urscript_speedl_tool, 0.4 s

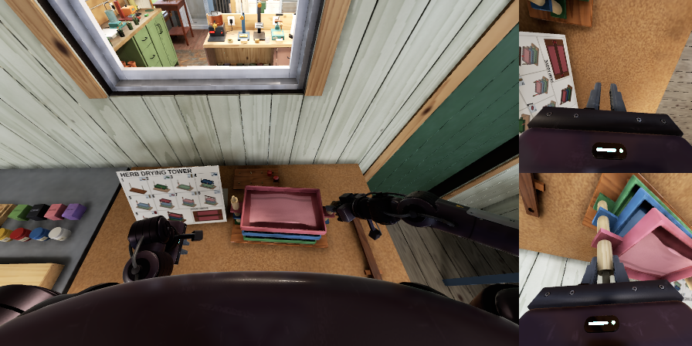R 279 616 282, -27 86 44, -85 0 -53, 26. L -250 611 131, 0 100 6, -1 6 -100, 16. Base. Head 0 54. Camera 843, 0 81 58, 100 0 0

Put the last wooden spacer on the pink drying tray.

speedl(in_tool([0.004, 0.000, 0.006, 0.00, 0.00, 0.00]), a=5) # right
rq_move(163) # right
speedl(in_tool([0.000, 0.000, 0.000, 0.00, 0.00, 0.00]), a=5) # left
rq_move(217) # left
set_base([0.000, 0.000, 0.000])
set_head([0.00, 0.00])
